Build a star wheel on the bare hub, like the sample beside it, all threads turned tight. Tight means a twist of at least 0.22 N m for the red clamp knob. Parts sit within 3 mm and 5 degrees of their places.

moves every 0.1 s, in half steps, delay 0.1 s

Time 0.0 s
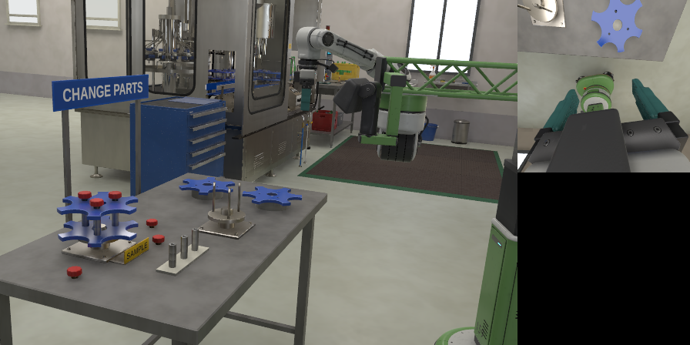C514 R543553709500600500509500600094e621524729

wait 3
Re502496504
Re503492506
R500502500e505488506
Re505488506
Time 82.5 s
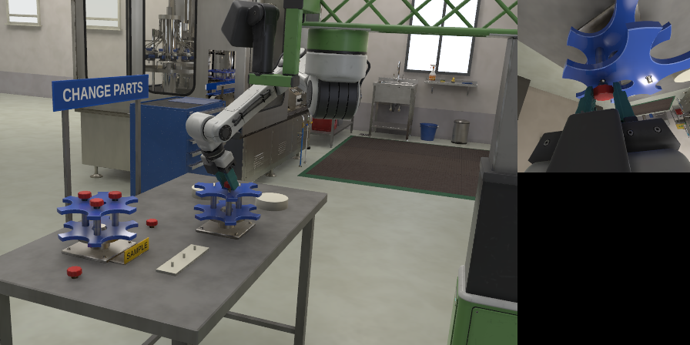C514 R484611652535585540424501565033e530517661

hold
R500502500500500500513
hold
hold
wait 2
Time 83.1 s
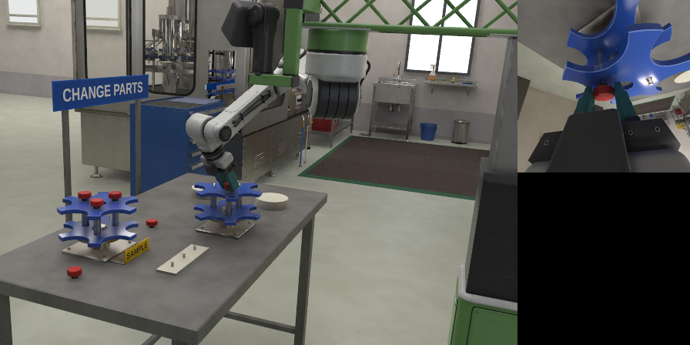C514 R484611652535585540424501565045e530517661

hold
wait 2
R500498500496482504500
R498498500487448509500
R498500500479424510500e573472505
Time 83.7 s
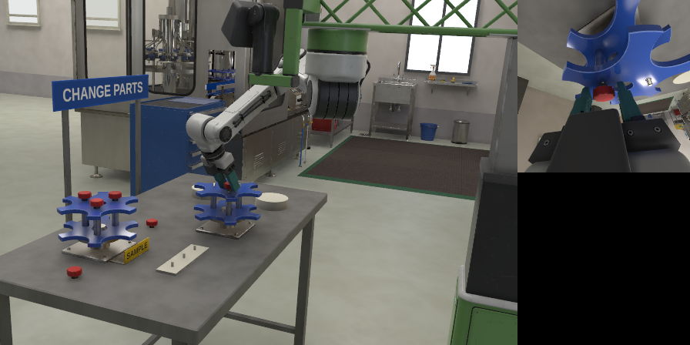C514 R484611652529586541418500558046e535516661

R498500498477414508500
R498500498474414506500
R498500498474414502500
R498500498474414498500e572484493
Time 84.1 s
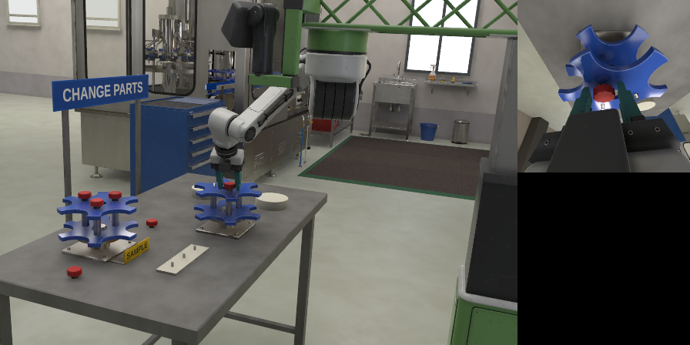C514 R484611652501594534400501500046e551510661

R500500498473412494500
R500498498475414490500e523464490
R500498498479414486500
R500500498482414484500e484476496
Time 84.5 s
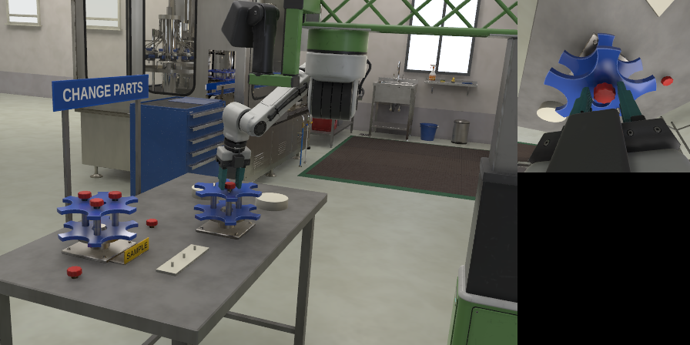C514 R483611651491599513419501441046e557503659

R500504500484414481500e490514505
R500506498488432483500e493528509
R500504498493464491500
hold
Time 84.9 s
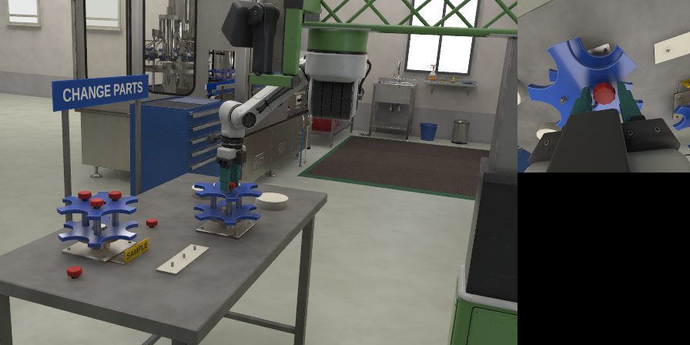C514 R483612651500600501460500408046e555506660

R502498500500498500500
hold
R500500500500500500460
R500500500500500500460
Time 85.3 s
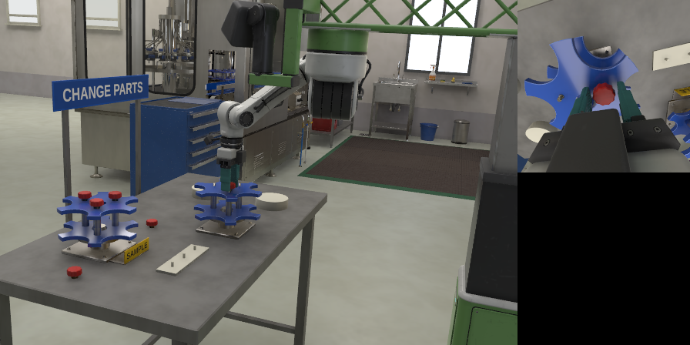C514 R483612651500600500462500408046e555505660

R500500500500500500460
hold
hold
R502500500500500500460
hold
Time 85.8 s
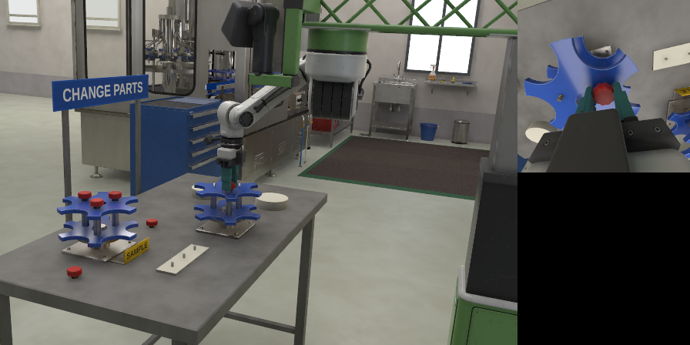C514 R483612651500600500462500408033e555506660

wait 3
R502502500500506500500
R502502500500542500500
R502502500500584500500
R502502500500608500500e504514502
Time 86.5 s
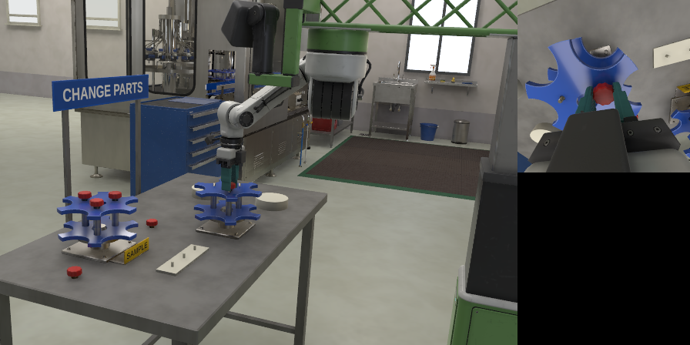C514 R483612651500600500444500417033e556507660

R502502498500616500500
R502502498500616500500
R500502498500616500500e506520503
R500502498500616498500
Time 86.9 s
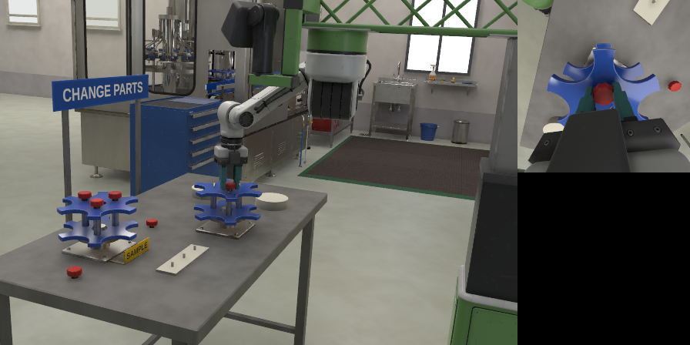C514 R484612651500600500401500484033e558510661

R500502498500616500500
R500502498500616500500e506518501
R500502498500616500500
R500502498500616500500
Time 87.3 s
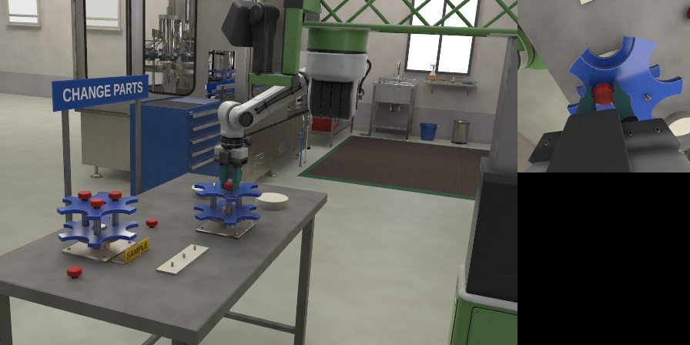C514 R484612651500600500421500562033e560514661

R498502498498616500500e506520501
R498502498500616500500
R498502498500616500500
R498502498498616500500e510524501
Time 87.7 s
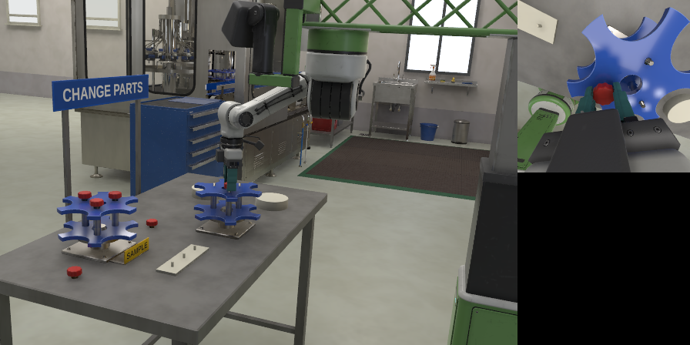C514 R484612651500600500492500600033e562518661

R498502500500616500500
R498502500500616500500e510520501
R498502500500616500500
R498502500500616500500
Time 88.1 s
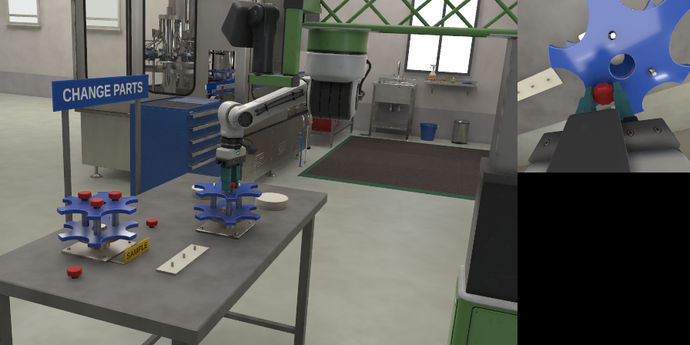C514 R484612651500600500568500573033e563523661

R498502500500616502500e510524499
R498502500500616500500
R498502502500616500500
R498502502500616502500e508532497
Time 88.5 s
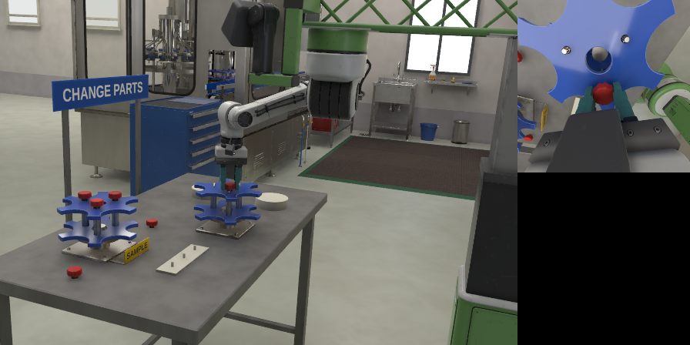C514 R484612651500600500600500499033e565528661

R500502502500612500500
R500502502500574500500
R500502502500530500500
hold
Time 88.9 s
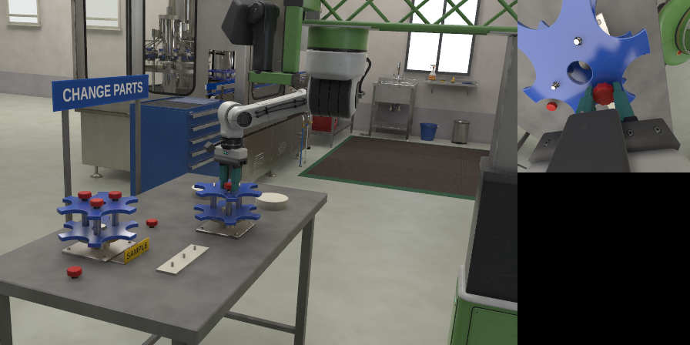C514 R484612651500600500580500440033e566532661

hold
R500502502500500500510
R500502502500500500508
hold
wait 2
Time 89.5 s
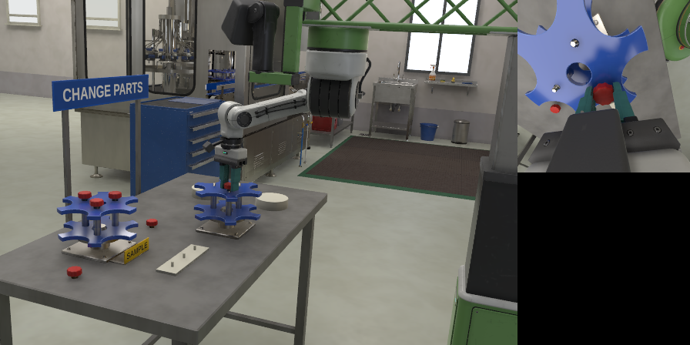C514 R484612651500600500579500439038e567532661

R500500500
R500500498500494500500
R500500500500458500500
R500498500500414502500e492476503
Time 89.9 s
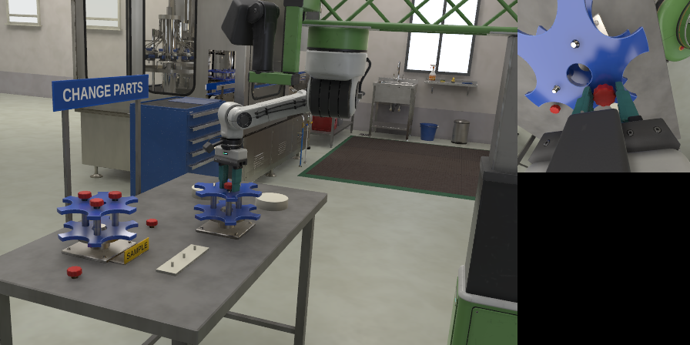C514 R484613651500600500580500440041e567532661

R500498500500390502500
R500498500500386500500
R500498498500386500500e490468503
R500500498500384500500
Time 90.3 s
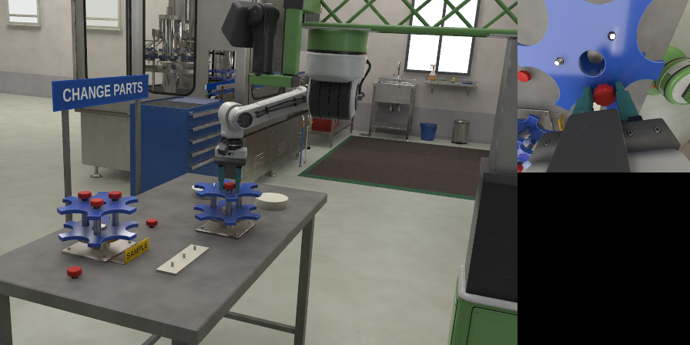C514 R484612651500600500599500516041e565526661

R500500500500384500500
R502500500500384500500e492474501
R500498500500384500500
R500498500500384500500
